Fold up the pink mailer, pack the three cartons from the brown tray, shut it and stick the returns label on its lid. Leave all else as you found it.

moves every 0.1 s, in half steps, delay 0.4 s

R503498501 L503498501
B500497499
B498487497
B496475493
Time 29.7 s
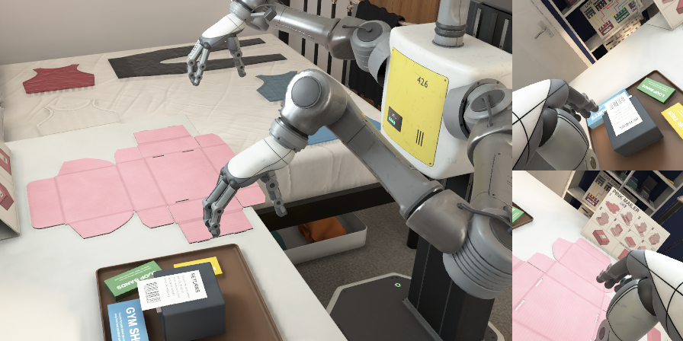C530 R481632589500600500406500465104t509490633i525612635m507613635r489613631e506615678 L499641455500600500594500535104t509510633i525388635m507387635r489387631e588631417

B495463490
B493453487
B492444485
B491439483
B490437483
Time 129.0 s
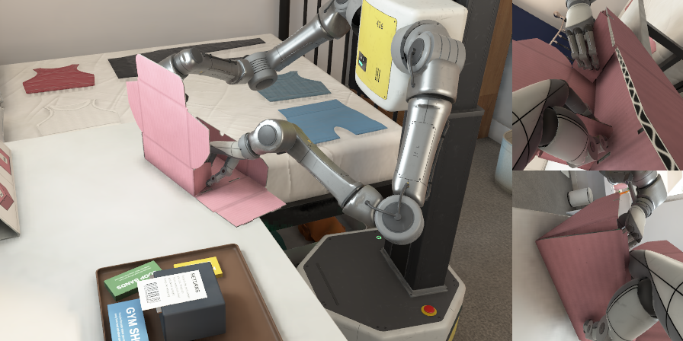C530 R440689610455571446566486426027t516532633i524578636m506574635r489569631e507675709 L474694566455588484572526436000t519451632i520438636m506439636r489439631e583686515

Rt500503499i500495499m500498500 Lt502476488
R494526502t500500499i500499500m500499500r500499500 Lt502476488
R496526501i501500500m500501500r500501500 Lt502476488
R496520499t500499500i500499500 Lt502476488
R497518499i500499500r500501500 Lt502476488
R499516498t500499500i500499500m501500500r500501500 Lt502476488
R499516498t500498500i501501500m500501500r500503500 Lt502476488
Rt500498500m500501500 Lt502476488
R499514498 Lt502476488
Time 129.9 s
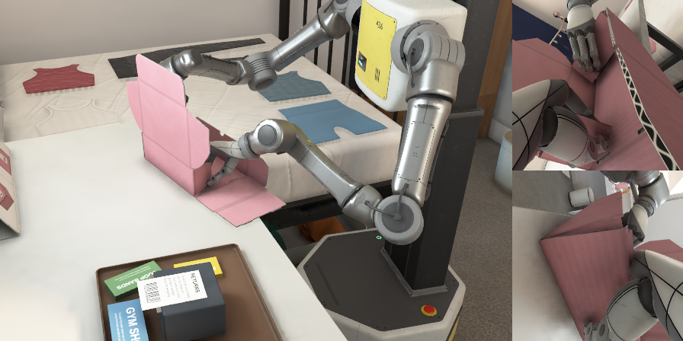C530 R440691610455572447566486426033t515530633i523582636m505577635r488571631e507675709 L474694566455588484572526436000t519451632i520438636m506439636r489439631e583686515

Lt502476488
Rr500499500 Lt502476488
Ri500498499 Lt502476488
Rm501500499r501500500 Lt502476488
Rt499494500i501500499m501503499r500506500 Lt502476488
R499514496t499493501m501504500r500509500 Lt502476488
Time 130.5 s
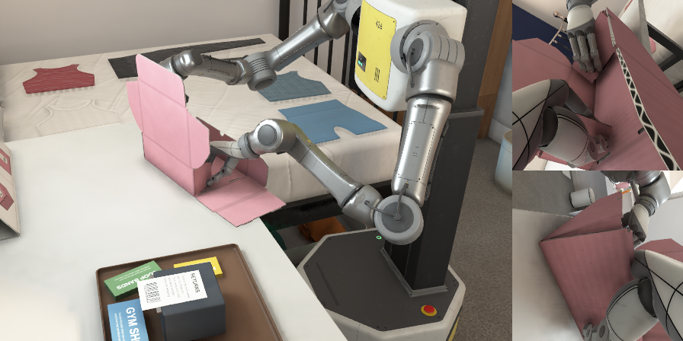C530 R440691610456573448566487426037t515528633i523584636m505579635r488574631e507675708 L474694566455588484573526436000t519451632i520438636m506439636r489439631e583686515

Rt499493501i502500500m501504501 Lt502476488
Rr500504500 Lt502476488
Rt500498500m500500501 Lt502476488
R499516498i501498500 Lt502476488
R499520496t500499500 Lt502476488
R499524496 Lt502476488
Ri500498500 Lt502476488
Lt502476488
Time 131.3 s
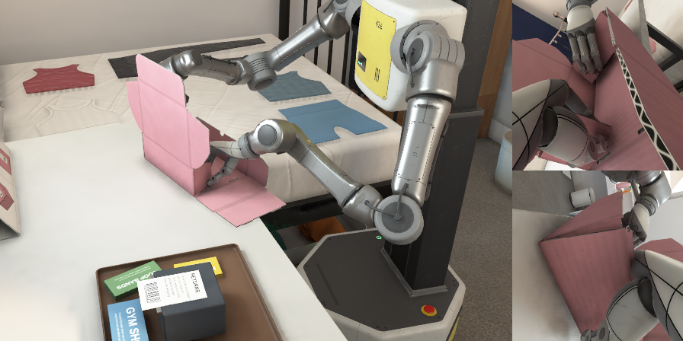C530 R440691610456573448566487426048t514520634i525586635m507584635r489583631e507674708 L474694566455588484573526436000t519451632i520438636m506439636r489439631e583686515

Ri500497500 Lt502476488
Ri500497500 Lt502476488
Lt502476488
Lt502476488
Ri499498500 Lt502476488
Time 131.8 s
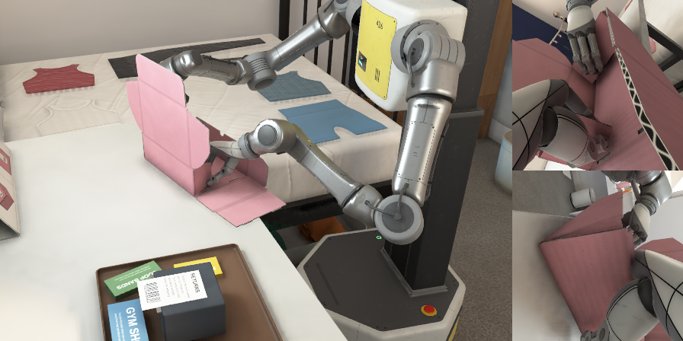C530 R440692610456574449565487425049t513519634i525585635m507583636r489583631e506674708 L474694566455588484572526436000t519451632i520438636m506439636r489439631e583686515

R497518497 L499522496t502481491i502518493m500511496
R497512497 L499516496t501485493i503516494m500509496r500502499
R497510497 L499510496t501487495i502515495
R499508496i500497500 L499504498t500489496i500513495m500508497
R499508498 L501502497t501489496i499512496m500507498r500501500
L501500497t501490496i499511496m500506498
L499498498t501490496i499510496
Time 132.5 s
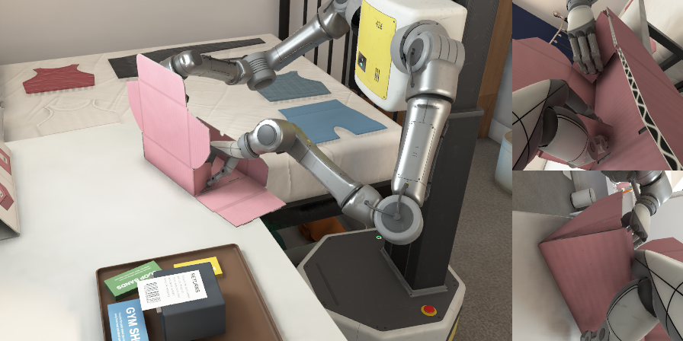C530 R440692610456574449565487426049t513519634i524585635m507583636r489583631e506674708 L474694566455588485573526436000t518452632i524439636m507440636r489439631e583686515

Lt501490496
R499512498i500498500 Lt501490497i498508497m499505498
R499516498
R498518501
R498520501m500499500
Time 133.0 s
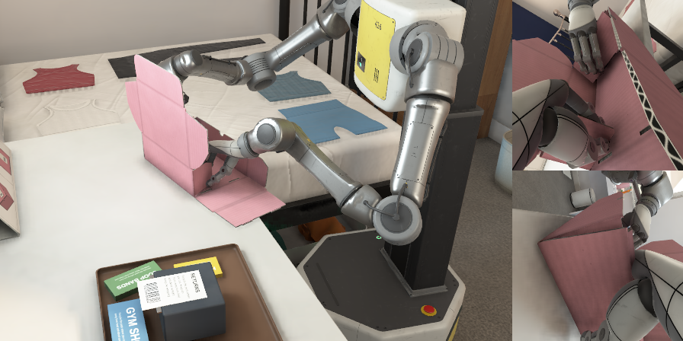C530 R440691609456573448566487426048t513519634i525585636m507583636r489583631e507675708 L474693566456588485573526437000t518454633i525440636m507440636r489438631e582686514

R498520501t501503500i500499500m500496500r500496500 Lt502491496
R498520501i500498500m500498500r500495500
Rt500507499i500495499m500498499
Rt500511498i500493499m500498499
Rt500510498i500493499
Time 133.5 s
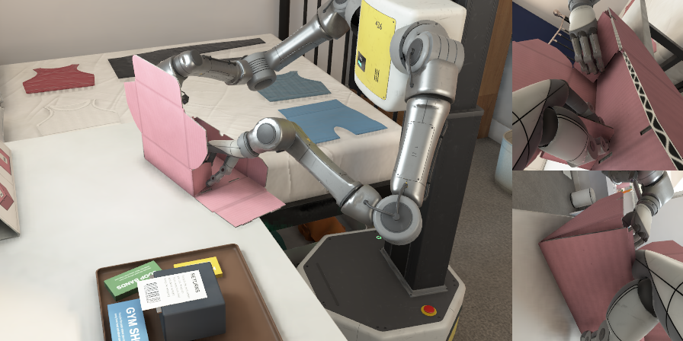C530 R440692610456574449565487426048t513519634i525584636m507582636r489583631e507674708 L474693566456588485573525437000t518453633i524439636m507440637r489438631e582686514

Rt500509498i500492499m500496499r500498500
R498518501t500505500m500497500r500497500
R496518501t500506499i499493499
Rt500507499i499492499m500497500r500498500
Rt500508498i499491499m500496499r500497500
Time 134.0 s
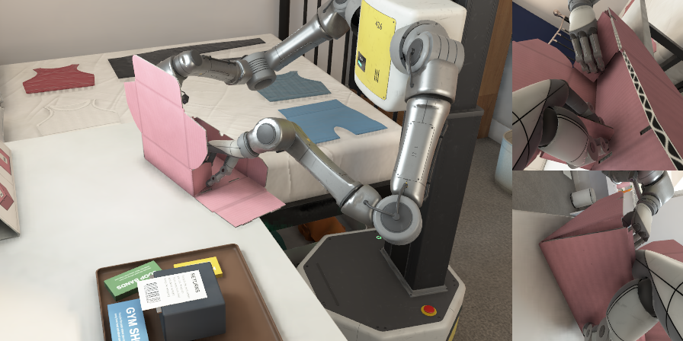C530 R440692610456574449565487425035t515529633i525581635m507578635r489578631e506674708 L474693566456588485573525437000t518454633i524439636m507440637r489438631e582686514

Rt500508498
Rt500508499r500497500
Rt500508499i500492499m500497500
Rt500509499
Rt500509498m500496500r500499500 Lt503490496
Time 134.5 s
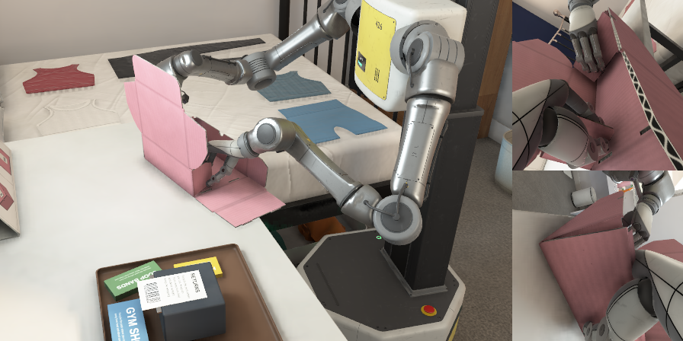C530 R440692610456574450565488425030t515530633i525578635m507575635r489573631e506674708 L474693566456588485573525437000t518454633i524439636m507440636r489438631e582686514

Rt500508498r500498500 Lt503490496
R498512501495498506500t501517495i499487497m500494498 L500500500t504481491i499513495m500508496r500503499
R497502499499498509500t503528490i498481495m499491497 L500498500t506471485i498519492m499511494r500504498
R499496498502498512500t503530488i498480494
R501488497501498510500t503530488i498480494m500491497r500498500 L500498500i495520491
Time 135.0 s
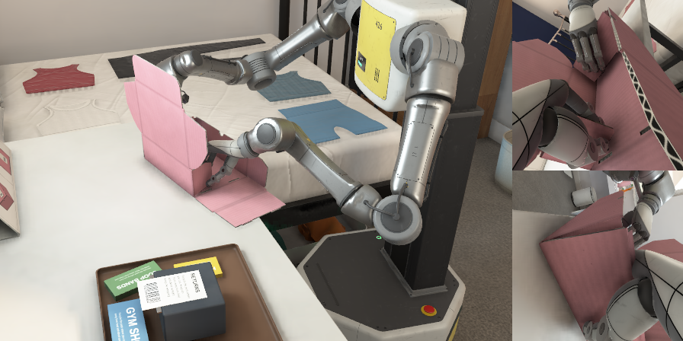C530 R440692610456574450565488425028t515531634i525577636m507573635r489571631e506674708 L474693566456588485573525437000t518454633i524439636m507440636r489438631e582686514

R502484499500500508500t503529488m500491497
R503486501500500508500t503529488i497481494m500491497r500498500 Lt506471485
R501488502t502529488i497481494 L502500499i503518493
R499490503501498504500t502529489i497480494m500490497r500498500
R497492503t502529488r500495498 Li502519492r500502500
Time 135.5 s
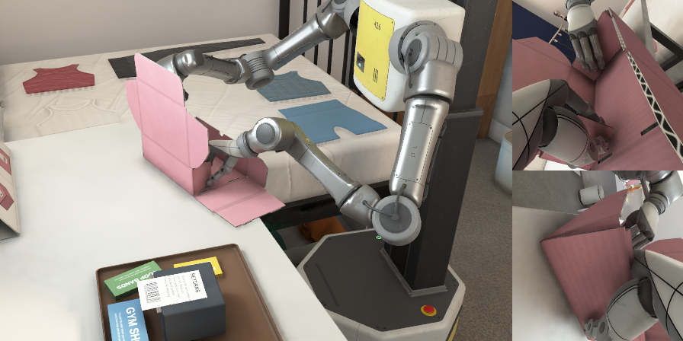C530 R439690610452574453566494425021t516534633i526573635m507570634r489568631e506673709 L474693566456589485573525437000t518452632i522439636m506440636r488439630e582686514

R497492503498500501500t502529488 Lt505473485i497521490
R499492504495500497500t502529488
R499492504492500496500t502529488 Lr501504499
R499492504490500495500t502529488
R499492504488500495500t502530488i498482494
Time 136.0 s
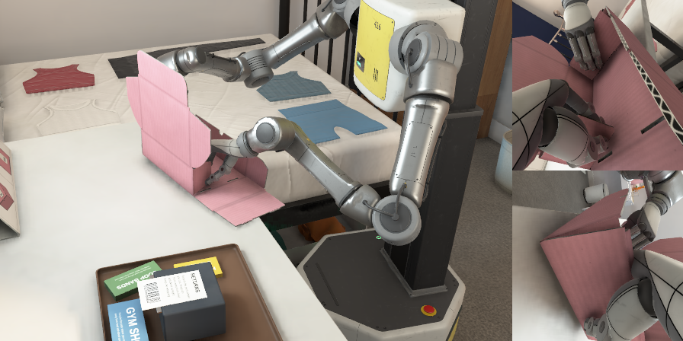C530 R439689610450574454566497425020t516535633i525572635m507570635r489567631e505672709 L474692566456588485573526436000t518452632i526439636m506440636r488439631e582685514

R499492504487498493500t502530487
R499492504487498493500t502530487r500496499
R501492504487498493500t502530487
R501492504487498492500t502530487i498484494
R501490504487498492500t502530487
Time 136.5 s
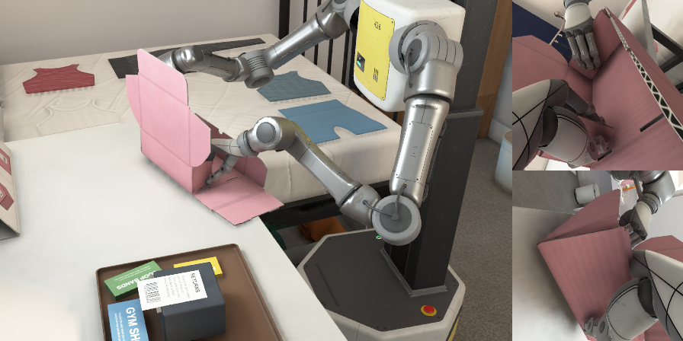C530 R438687610453573450565490424020t516534633i525571635m507570635r489567631e505672709 L474692566455588485573526436000t518452632i526440636m506440636r489439631e582686514

R501492504485498492500t502530487i498485495r500494498
R501492504487498493500t502531487m499491496
Rt502531487
Rt502531487 Lt507472485i495521491m500511495r500505498
Rt502531487
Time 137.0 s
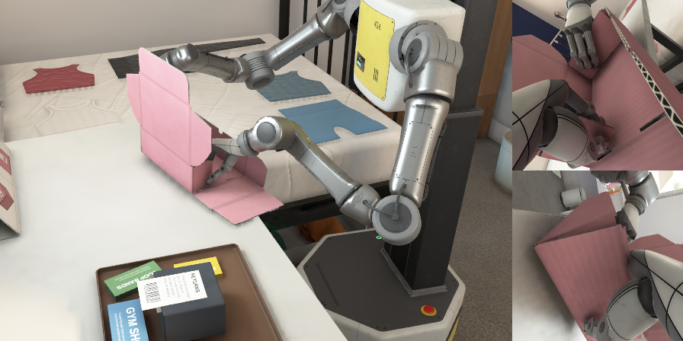C530 R438686611457571444564480426019t516534633i525569635m507569635r489569632e506673709 L474692566455588485573526436000t518452632i526440636m506440636r489439631e582685514

Rt502531487i498487496
Rt502531487 Lt507471484i493522489
Rt502531487 Lt508471484i492522489
R503498501498498501500t501525491i499490497m499493497 Lt508471484
R506506500504498505500t500521493i499493498m499494498r500494498 Lt508471484i497520491
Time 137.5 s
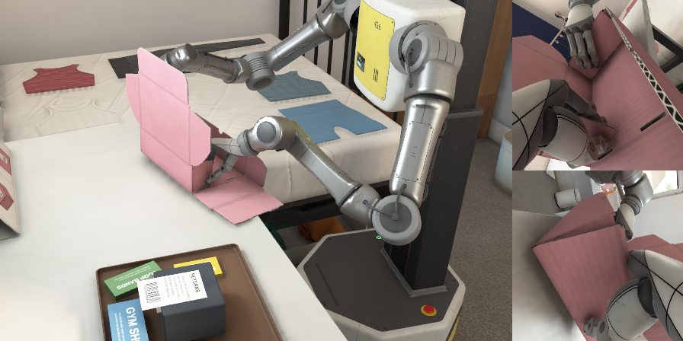C530 R438686611459571443563477426019t516533634i525569635m507569635r489569632e506674709 L474691566455588485573526437000t518453632i528441636m507440636r489439632e582685514

R508512500507498508500t500518494i499495498m499495498r500495498 Lt508471484
R508514498509498508500t500515495i499495498m500496498 Lt508471484i496521490
R507518496509498508500t499514496i500496499m500497499r500497499 Lt508471484i495521490
R505518496507500508500t499512497r500498499 Lt509471484i497520491
R506518500507500508500t499511497 Lt508471484i501517493
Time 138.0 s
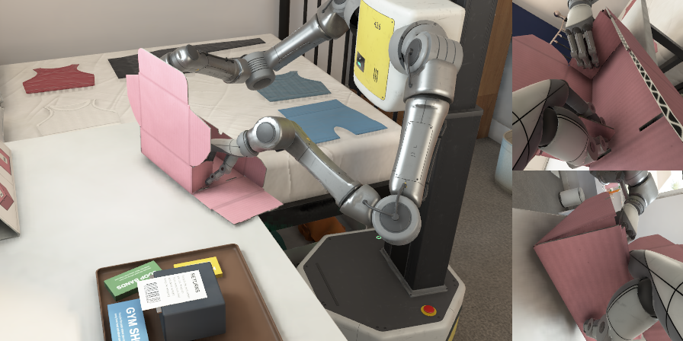C530 R438688611457571445564481426020t516533634i525570635m506569635r489568632e506674709 L474692566456588485573526436000t518453632i526440636m507440636r489438631e582685514

R506520500506500506500t499511497 Lt508471484
R506522500504500507500t499510497m500497499 Lt508471484i503516494r500506498
R504524501t501510497i499494498r500500501 Lt508471484i501518492
R504524501501500504500t501510497 Lt508471484i500519492
Rt501510497 Lt508471484i498520491
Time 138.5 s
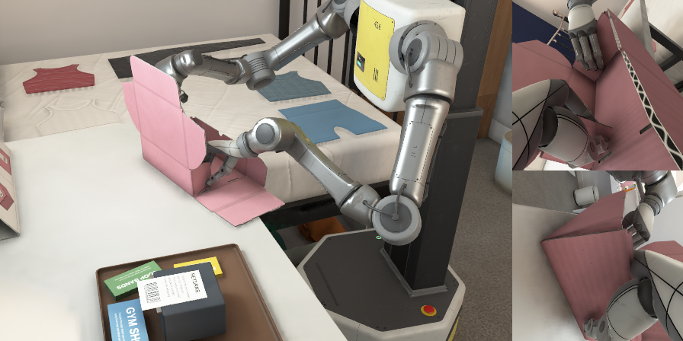C530 R439691610453573450566491425021t516534634i525572635m506569635r489566631e506674709 L474693566456589485573525436000t518452632i520439636m506440636r489439631e582685514

Rt501510497r500498500 Lt508472484i496521490
Rt501510497 Lt508472484
Rt501510497i500495499 Lt509471484r500507497
Rt501510497 Lt509470484i490522489m499509496
Rt501510497 Lt510469484
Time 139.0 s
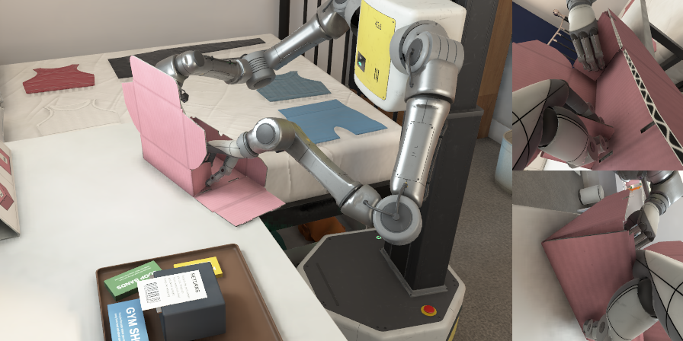C530 R439692610452574452566493425021t516533634i524571635m506569635r489566631e506673709 L474693566456589485573525437000t518452632i524439636m507439636r489439632e582685514

Rt501510497 Lt510470483i492522489
Rt501510498 Lt510470484i497520491m500510495
R503522503 Lt510471484i498519492
R501522504499500504500t502519494i500490497m500496498 Lt510471484i496521491
R499522503502498506500t503530488i499483495m500492497r500498499 Lt510471483i494522489
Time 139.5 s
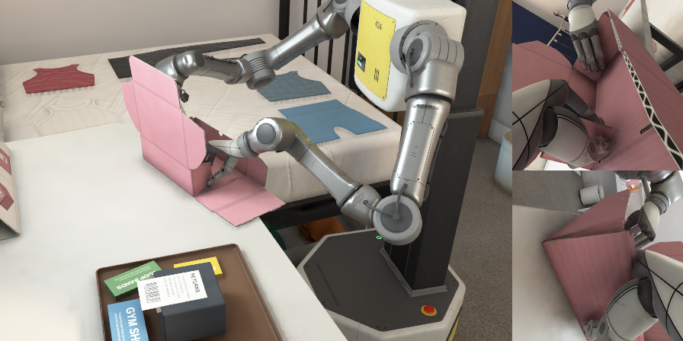C530 R439692610452574452566494425021t516532633i524571635m506569635r489565632e506673709 L474693566456589485573525437000t518452632i524440636m506440636r489439632e582686514

R499520503t503531488i499483495 Lt510471484i495522490
R499518503500498506500t503530488r500498499 Lt510470483i492523488
R497518503t503530488i499484495r500497499 Lt510470483i494522489
Rt503529488 Lt511470483
Rt503529488 Lt511470484i495521490
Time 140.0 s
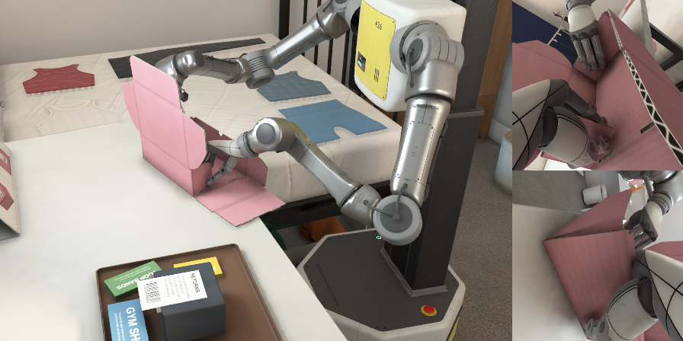C530 R439692610452574454566496425017t516535633i524569634m506567634r489565631e505673709 L474693566456589485573525437000t518453632i527440636m507440636r489439632e582685514

R497518503t503529488 Lt511470483
R497516505t503529488 Lt511470483
Rt503529488 Lt511471483
Rt503528487 Lt511471483i497521490
Rt503528487 Lt511471483
Rt503528487 Lt511471483i499519491
Rt503528488 Lt511471484i503516494
Rt503528488 Lt511471484i501517493
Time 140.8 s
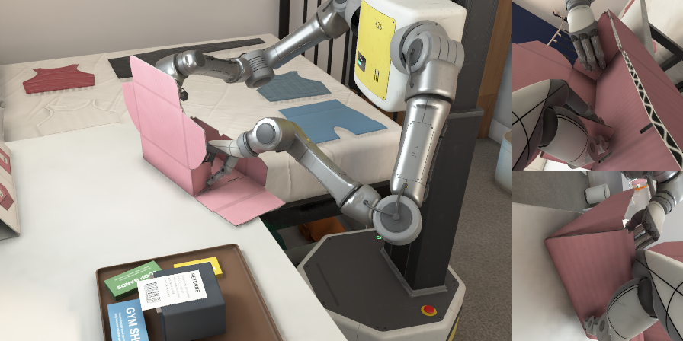C530 R439692610451574454566498425015t516536633i525569635m507567634r489564631e505673709 L474693566456589485573525436000t518452632i524440636m507440636r489439632e582685514

R499516503t502521492i498488496m500495498r500498499 Lt511471484i497521491
R500516500494498500500t501515495i499491498m500497499r500499500 Lt511471484
R503514497t500508498i500496499m500498500 Lt511471484i499520491
R503514497492500500500t500501500i501500500m499500500r500501500 Lt511471484
R503514495t500501500i500501500m500501500 Lt511471484
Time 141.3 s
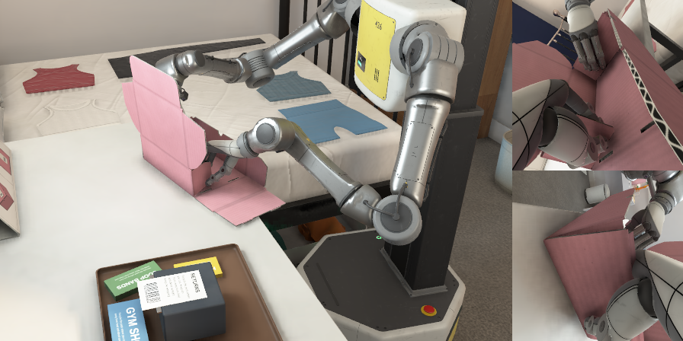C530 R439692610451574454566498425015t516536633i525569635m507567634r489564631e505673709 L474693566456589485573525436000t518451632i523439636m507439636r489439632e582685514

R503516497t500501499i500501500r500501500 Lt511471484i496521490
R501518497496498501500i500501500m500501500r500501500e510514491 Lt512471484
R501522497t500501499i500501500m500502500r500502500 Lt512471483i494522489
R501524497t500499499i500504500m500505500r500504500 Lt512470483i490523488
R501526497r500504500 Lt512470483i492522489m499509496r499507497
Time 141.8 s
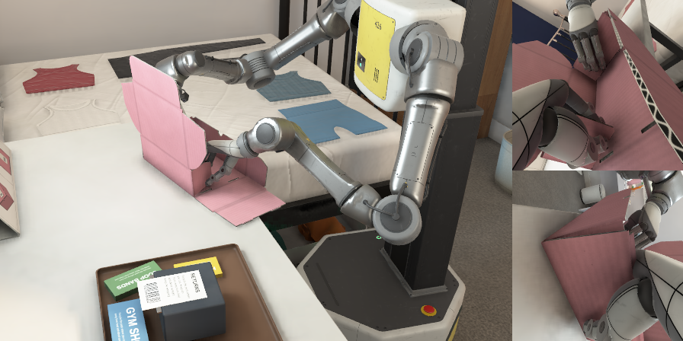C530 R439692610452574453566495425021t516532634i525571635m506568635r489565631e506673709 L474693566456589485573525437000t518452632i526440636m507440636r489439632e582685514

R499526498t500501499i500503500m500502500 Lt512470483i496521490m499510495
R500524500 Lt512471483
Rt500498501m500501501r500505500 Lt512471483i498520491r501508496
Rt500500501i500499500r500502500 Lt512471484i499519492
Rt500505500i500497500m500499500r500499500 Lt512471484
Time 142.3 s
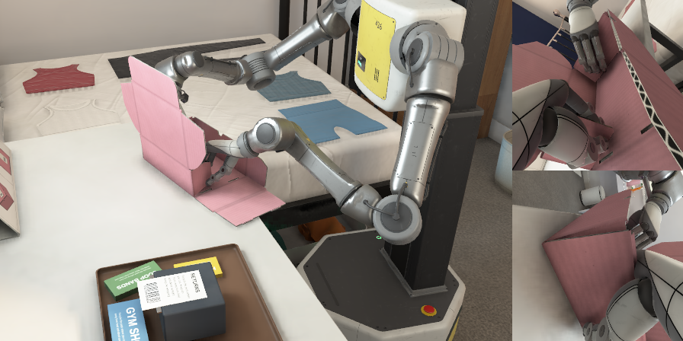C530 R439693610453575453566494425029t515529633i525575635m507573635r489569631e506674708 L474693566456589485573525437000t518452632i524440636m507440636r489439632e582686514

Rt500509498i500495499m500498499 Lt512471484i500518492r500507497
Rt500506499i500496499 Lt512471484i499520492
R500516500t501514496i499492498m500497499 Lt512471484i499520491
R500510500496498508500t502524492i499487497m500494498 Lt512471484
R500504500t503529489i498485496m500493498 Lt512471484i496522490
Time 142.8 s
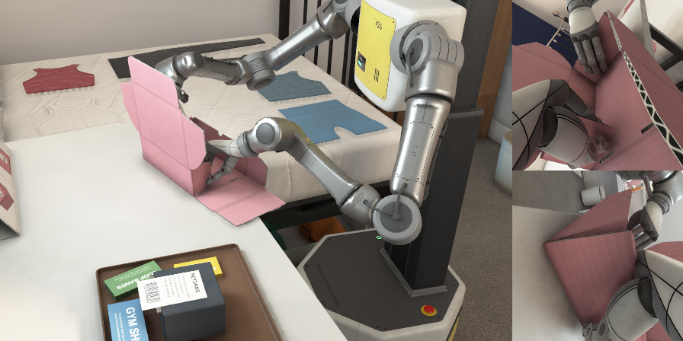C530 R440693610454575453566494425029t515529634i525576635m507573635r489571631e506674707 L474693566456589485573525436000t518452632i523439636m506440636r489439631e582685514

R499500498t503531488i499487496m500493498 Lt512471484i494523489
R500498500t503530488i499488496m500495499r500497500 Lt512471484i496522490
R501498502492498502500t503530488i499487496m500494499r500496500 Lt512471484i500519492
R499496504490498501500t503530488i498486496m499493499r500495500 Lt512471484
R499496504489496499500t503531487i498486496m499493498 Lt512471484i502518493
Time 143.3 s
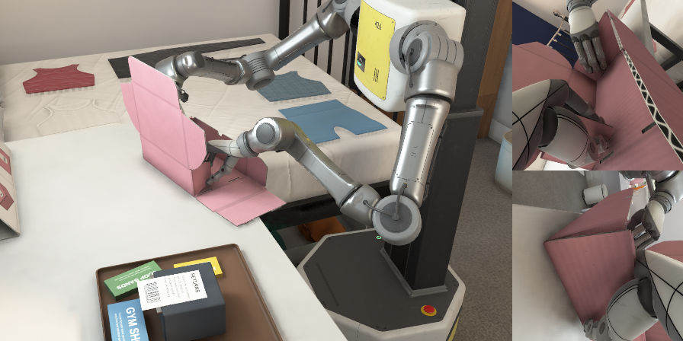C530 R439693610452575454566496425017t516534633i524567634m507566633r489570631e506674708 L474693566456589485573525437000t518452632i523439636m506440636r489440631e582686514

R500496506489496499500t503532487i498486496m499492498r500497500 Lt512472484i499520491
R498496507489496497500t503532486 Lt512472484i498521490
R498494507486496496500t503532486r500498500 Lt512472484i497522490
R500494506486494496500t503533486i499490496 Lt512471484i495523489
R501496504488494495500t503533485m500495497 Lt513471484
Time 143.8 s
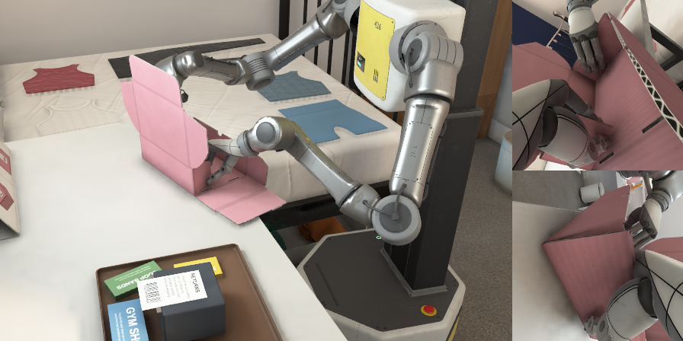C530 R438692610452574453565494424012t516536633i524564634m506564634r489565631e506674708 L474692566456588485573525436000t518451632i524439636m506440636r489440631e582685514

R501496504488494495500t503533485r500496498 Lt512472484i501519492
Rt503532485 Lt512472484
R502498506491494499500t502533485 Lt512472484
Rt502533485r500497499 Lt512472484i496522490
Rt502533485i499492496 Lt512472484
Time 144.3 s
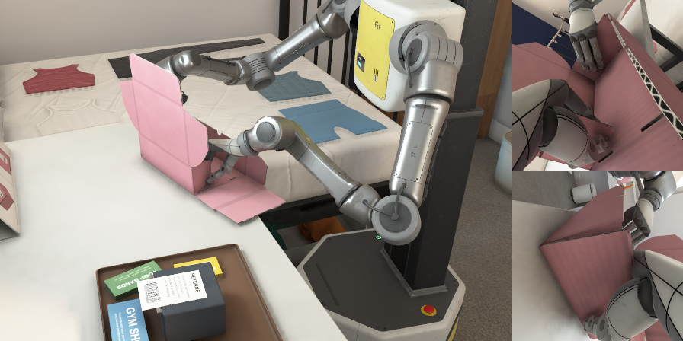C530 R438691610454573450564488424010t516536634i524562634m506562634r489563631e507674708 L474692566456588485573525436000t518451632i521439636m506440636r489439631e582685514

Rt502533485 Lt513472484i495523489
Rt502533485i499493497 Lt513471484r500508496
Rt502533485 Lt513472484
Rt502533485 Lt512472484i499520491
Rt502533485m500494497 Lt512472484i500519492r500507497
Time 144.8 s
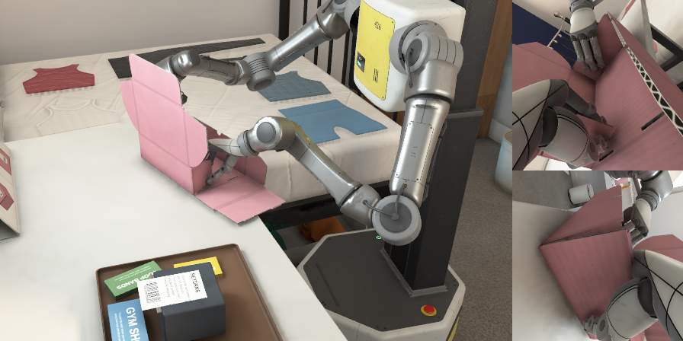C530 R438691610455573449563486424010t516535634i524561633m506562634r489563631e507674708 L474692566456588485573526436000t518452632i528440636m507440636r489439631e582685514

R503496503489494499500t502533485 Lt512472484i499520491r500506497
R502494506486494496500t501533485 Lt513472484i497522490
R502494506486494494500t501533485 Lt513472484
R502494506486494494500t501533486 Lt512472484i498521491
R501496504484494495500t501533486i500493498 Lt512472485i501518493r500506497
